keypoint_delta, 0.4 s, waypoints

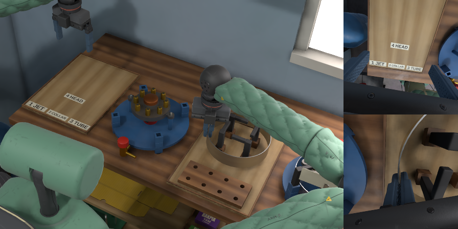R 158 1128 1121, -1 100 0, 99 1 -15, 4. L -269 966 1348, 0 100 0, 86 0 -52, 110. Camera 1188, 3 69 73, 100 -4 0

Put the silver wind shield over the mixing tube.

R470394509506500500497500502 L500500500
